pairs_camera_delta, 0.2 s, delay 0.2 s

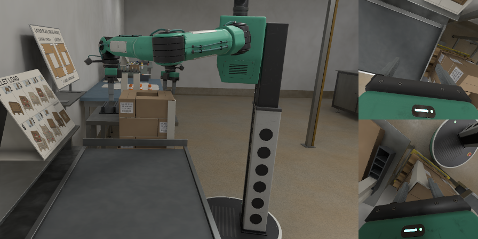R -62 -170 1749, -6 97 25, 78 20 -59, 55. L -294 -103 1236, -5 96 26, -23 -26 94, 99. Base. Camera 1267, 4 -97 -26

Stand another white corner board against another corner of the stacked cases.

R: position x=-1 y=+13 z=+3 rotation rx=+0.5 ry=+0.0 rz=+0.1 grip=-6 | L: position x=+0 y=+0 z=+0 rotation rx=+0.1 ry=+0.0 rz=+0.0 | base forward=+0 left=+0 turn_left=+0.0
